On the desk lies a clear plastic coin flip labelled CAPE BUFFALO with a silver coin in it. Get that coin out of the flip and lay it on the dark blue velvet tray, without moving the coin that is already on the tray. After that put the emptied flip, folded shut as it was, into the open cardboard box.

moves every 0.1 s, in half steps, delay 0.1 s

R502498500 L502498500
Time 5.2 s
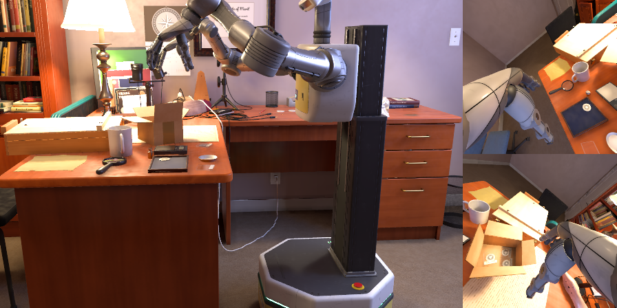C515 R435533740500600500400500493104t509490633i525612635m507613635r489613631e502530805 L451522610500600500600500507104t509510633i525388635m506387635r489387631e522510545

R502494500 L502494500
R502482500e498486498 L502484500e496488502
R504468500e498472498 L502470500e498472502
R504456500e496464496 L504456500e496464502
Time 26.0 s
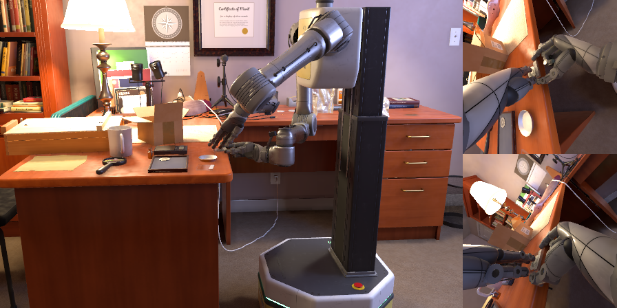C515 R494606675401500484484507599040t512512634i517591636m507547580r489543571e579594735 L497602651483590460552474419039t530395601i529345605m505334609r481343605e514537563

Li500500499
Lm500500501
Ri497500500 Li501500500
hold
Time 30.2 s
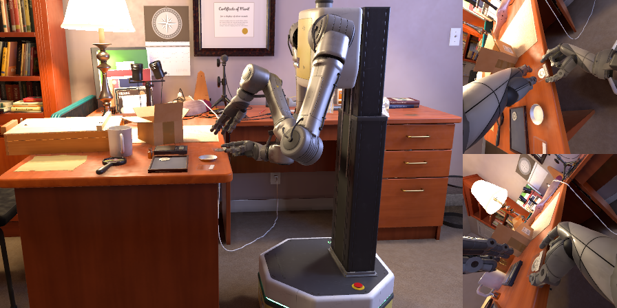C515 R493605676401501484484506599041t512511634i516591636m507547580r489543571e580594737 L500587647483591461552475418039t530395601i529346604m504335610r481343605e555582584

hold
hold
hold
hold
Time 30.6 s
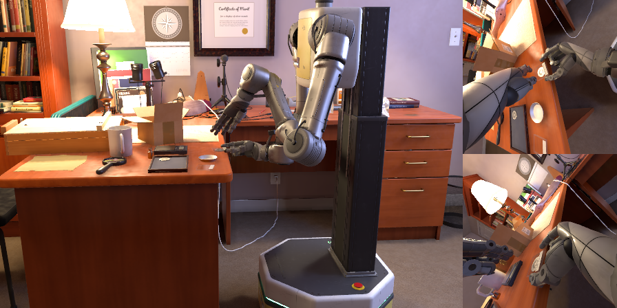C515 R493605676401501484484506599041t512511634i516591636m507547580r489543571e579593737 L500588647483590460552474419039t530395601i529346604m504335610r481343605e556583586

L504498502
hold
L502500502
hold
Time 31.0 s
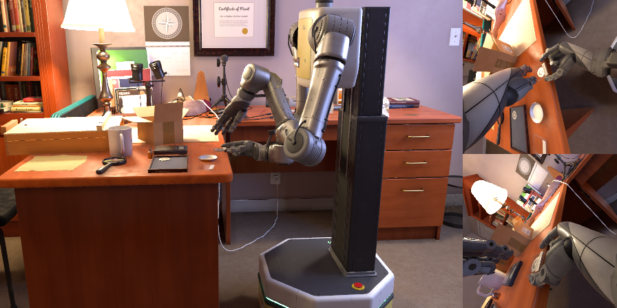C515 R493605676401501484484506599041t512511634i516591636m507547580r489543571e580593737 L500588647483590460552474419039t530395601i529346604m504335610r481343605e556583586

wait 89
Ri500498500
Rt500499500i500500499
Rt500512499i501488499m500500498r500500499
Rt500501500i500499500m500501500r499500500
Ri500498500m500500501r500500501
Rt499498500i499503500m500500501r500500501
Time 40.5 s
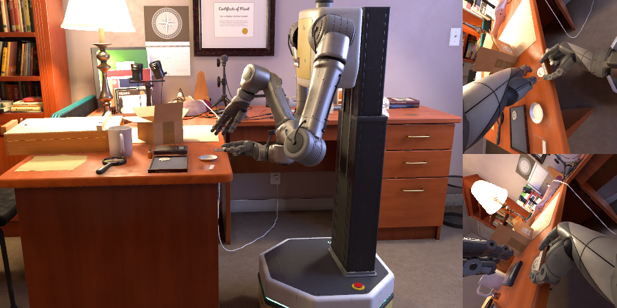C515 R493605676401501484484506599035t513516634i517586635m507547579r489543571e580593737 L500588647483590460552474419039t530395601i529346604m504335610r481343605e556583586

hold
Ri500501500
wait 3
R502502502500498502500
R502506500
R502508500500498500500
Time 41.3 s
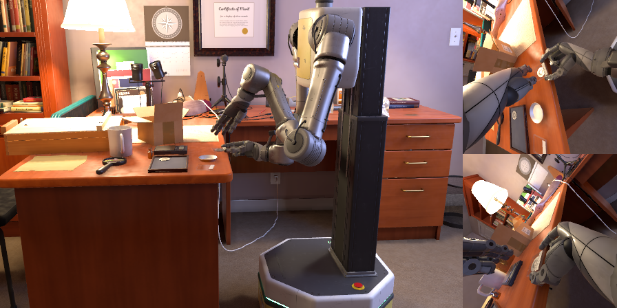C515 R493605676401500483483506598036t513514634i516587635m507547580r489543572e579593737 L500588647483590460552474419039t530395601i529346604m504335610r481343605e556583586

R502508500
R502508502i500498500
R502510502t500505500i500493500m500500499r500500498
Rt500510499i500488499m500500496r500500497
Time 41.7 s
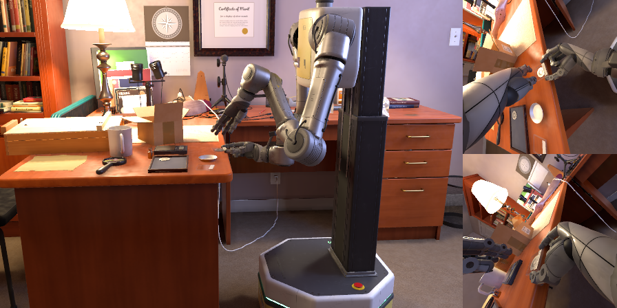C515 R493606676402500482482506598035t513515634i517587635m507547580r489543572e579593737 L500588647483590460552474419039t530395601i529346604m504335610r481343605e556583586

Rt501511499i500488499r500500497
Rt500507499i499492499m500500497r500500497
Rt500506500i499494500m500500497r500500497
Rt500506500m500500497r500500497
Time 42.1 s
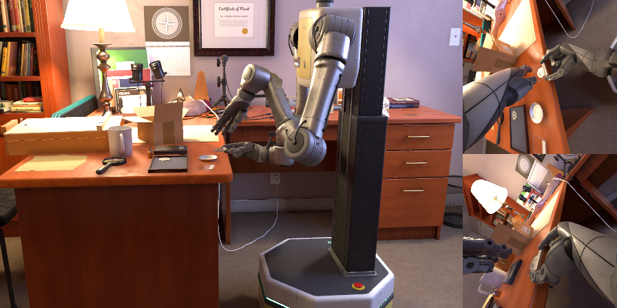C515 R493606676402499482482507598033t513517634i518584635m507547576r489543568e579593737 L500588647483590460552474419039t530395601i529346604m504335610r481343605e556583586

Rt501513499i500488499m500500497r500500497
R500510504t501520497i501480496m500500497r500501497
Rt501520497m500500497r500501497
Rt502521497i501479496m500500497
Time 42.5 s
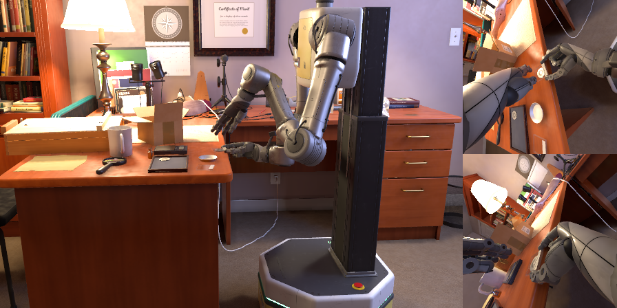C515 R493606676402499482482507598032t513517634i518583636m507547572r489544564e579593737 L500588647483590460552474419039t530395601i529346604m504335610r481343605e556583586

Rt502521496m500500497r500501498
Rt502521496m500501498r500501498
Rt502521496m500501498
Rt501521496r500501499
Rt501521496r500501499 Li500500501
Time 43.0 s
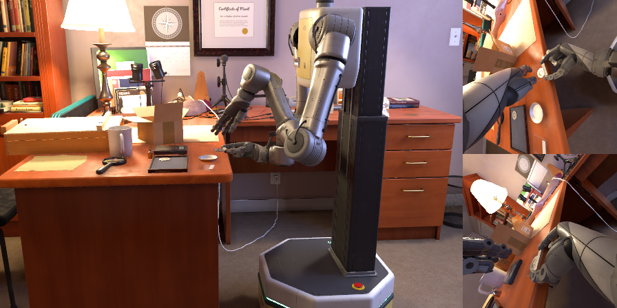C515 R493606676402499482482507598032t513517634i518583635m507548568r489546561e579593737 L500588647483590460552474419039t530395601i529346604m504335610r481343605e556583586

Rt501521496 Lt497510510i497505507m500508508r499499499
Rt501521497 Lt491540529i493514515m499551526r501528520
Rt501521497 Lt484577535i490530524m501600509r504581521
Rt501521497 Lt482598522i491531521m502603466r508608483
Rt501521496 Li494524513m503564450r507581449
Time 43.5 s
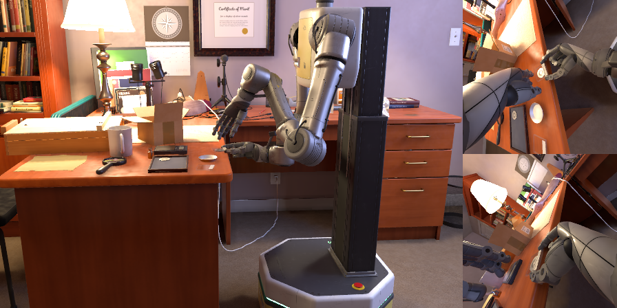C515 R493606676402499482482507598032t513517634i518583635m507548568r489546560e579593737 L500588647483590460552474419040t522431628i522360619m504389635r482376627e556583586

Rt501521496 Li498515507r504533451
Rt501521496 Lt497518496i499508503r501505477
Rt501521496 Lm500501494r500501493
Rt501521496 Lm500500495r500500495
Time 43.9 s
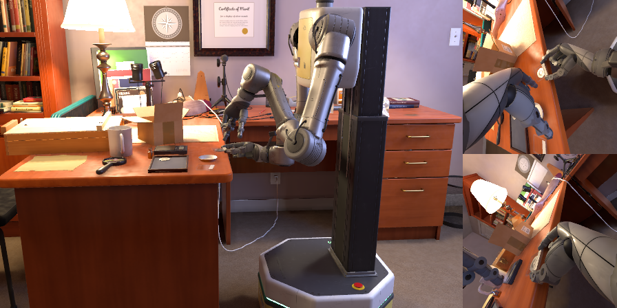C515 R493606676402499482482507598032t513517634i518583635m507548568r489546560e579593737 L500588647483590460552474419069t509505635i517386634m507453586r489457576e556583586

Rt501521497
Rt502525496i501476495 L500498504t500498500i500506501
Rt502529494i501473493 L498498512506498502500t501494500i500510501
Rt503530494i502472493 L496500520514496502500t501492501i500511501
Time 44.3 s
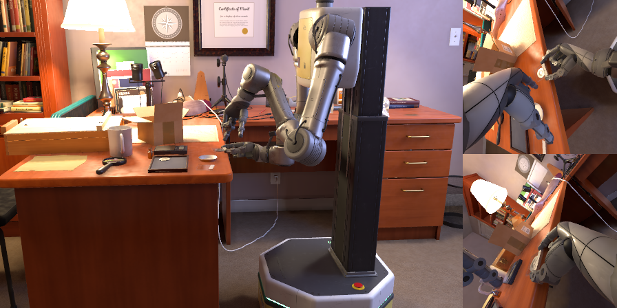C515 R493606676402499482482507598032t513517634i518583635m507548568r489546560e579593737 L500587647483590460552474419072t509509633i516389635m507453581r489457571e556583586

Rt503530493 L496500528520494504500t502491500i500510500
Rt503530493i502472493 L494498534524494506500t502490501i500510498
Rt502530493 L492500536526494506500t502489498i500511494e534516518
Rt502530494 L492500536526494506500t502489494i500511491e536516520
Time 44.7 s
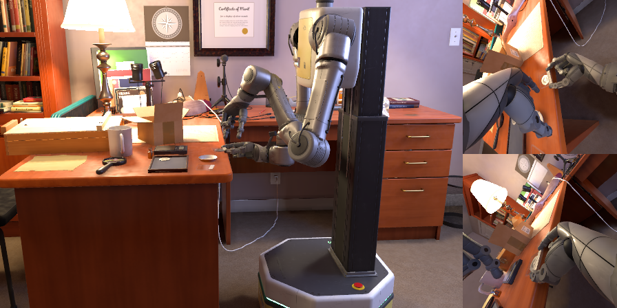C515 R493606676402499482482507598032t513517634i518583635m507548568r489546560e579593737 L499588653482594472556486418053t511498634i516404635m507453581r489457571e560585589

Rt502530494 L494500538526496506500t502490492i500510491e538514518
Rt502530493 L492500538526496506500t503491490i500504495e538510516
Rt503530493 L492502536526494506500t501496495i500503497e538510516
Rt503530493 L494502536524494506500t501497497
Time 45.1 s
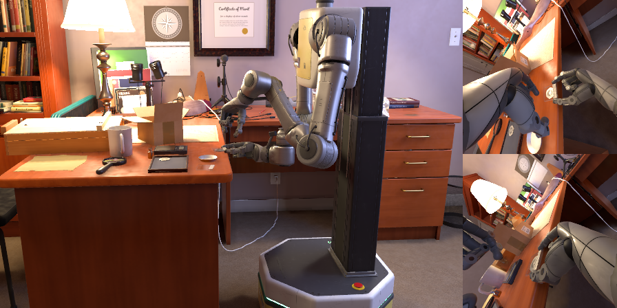C515 R493606676402499482482507598032t513517634i518583635m507548568r489546560e579593737 L497588662479597490559505419033t514484626i517418625m507453581r489457571e567588593

Rt502530493 L494502536526494506500t500498499
Rt502530493 L494500536526494506500
Rt502530493 L494502536526494506500t499500502i500502500
Rt502530493 L492502538526494506500t500494501i501508498m500500498r500499498
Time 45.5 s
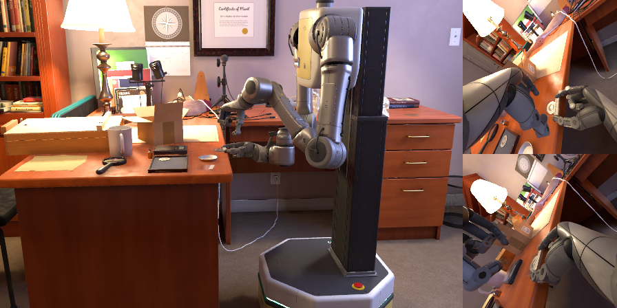C515 R493606676402499482482507598032t513517634i518583635m507548568r489546560e579594737 L496588670475597508562522425029t514481623i517419623m507453581r489457571e575591597

Rt502530493 L492502538526494506500t500498499i500501500m500500499r500499500
Rt502530493 L494506534524494506500t500495498i500504499m500500499r500500499
Rt502530493 L494516530520494506500t500502499i499495501m500500501r500500501
Rt502530493 L496528524516496504500
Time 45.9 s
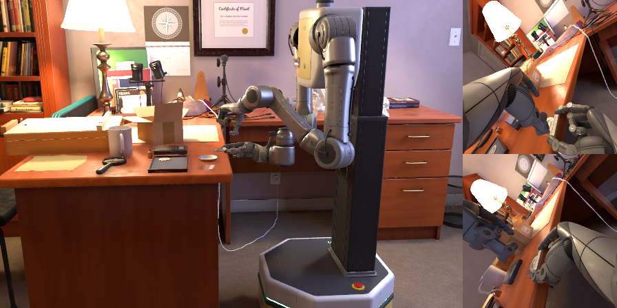C515 R493606676402499482482507598032t513517634i518583635m507548568r489546560e579594737 L494589679471592525564538434024t515478623i517422623m507453579r489456571e584592603

Rt502530493 L500534514r500500501
Rt502530493 L500532504i500499500
Rt502530493 L500528502
Rt502530493 L500522502
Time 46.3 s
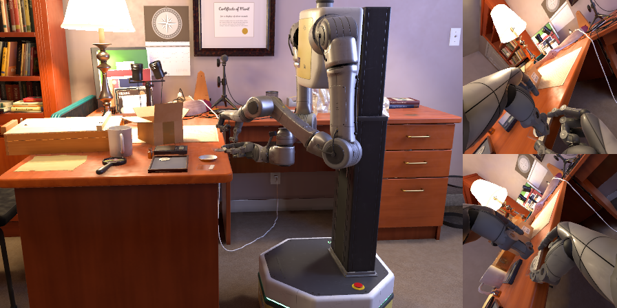C515 R493606676402499482482507598032t513517634i518583635m507548568r489546560e579594737 L493595682469590531565544438028t515480623i517419623m507453580r489456571e590592605

Rt502530493
Rt502530493 L500504500
Rt502530493
Rt502530493
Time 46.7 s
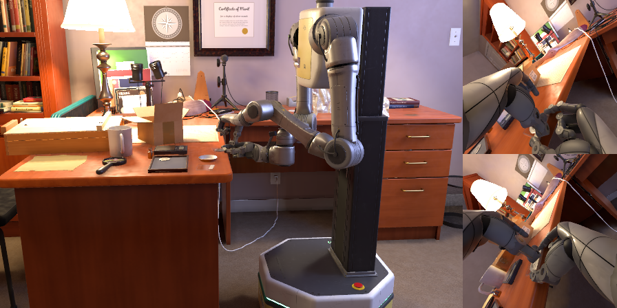C515 R493606676402499482482507598032t513517634i518583635m507548568r489546560e579594737 L493598682469590531565544438028t515480623i517419623m507453580r489456571e591592604

Rt502530493
Rt502530493
Rt502530493
Rt502530493 L498500500
Rt502530493
Rt502530493
Rt502530493
Rt502530493
Rt503535491i502467490 L500504502
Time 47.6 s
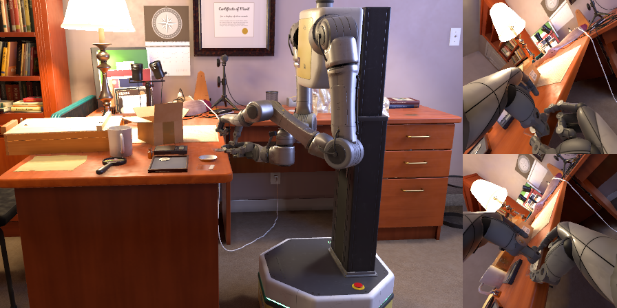C515 R493606676402499482482507598032t513517634i518583635m507548568r489546560e579594737 L493598682469590531565544438028t515480623i517419623m507453580r489456571e591592604

Rt503536490i502466489 L498512502
Rt504536490i503465489 L498520500
Rt503537490 L498524498498498500500
Rt503537490i503466490 L496520498
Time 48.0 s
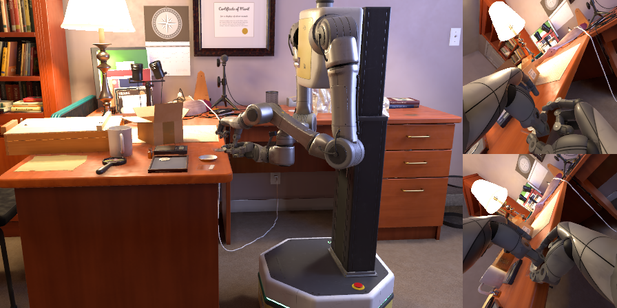C515 R493606676402499482482506598032t513517634i517582635m507548568r489546560e579594737 L493601682469590531565544438028t515480623i517419623m507453580r489456571e591592604

Rt503536490 L492512500
Rt503537490 L490504500
Rt503537490 L490500500
Rt503537490
